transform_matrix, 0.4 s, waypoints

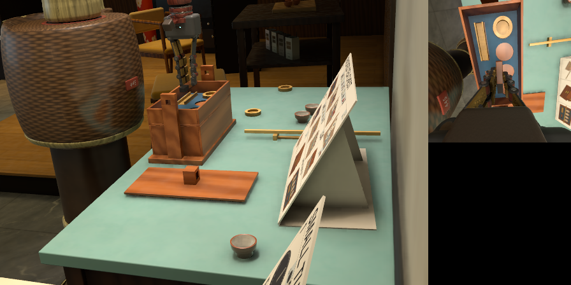R 347 75 982, 0 1 -100, 100 6 0, 15. Base. Camera 1029 -1159 1313, -42 84 -35, 90 42 -9
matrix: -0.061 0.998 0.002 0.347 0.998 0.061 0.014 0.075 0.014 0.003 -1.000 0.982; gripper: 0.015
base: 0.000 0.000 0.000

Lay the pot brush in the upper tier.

matrix: -0.117 0.993 0.000 0.314 0.993 0.117 0.006 0.022 0.006 0.000 -1.000 0.979; gripper: 0.010
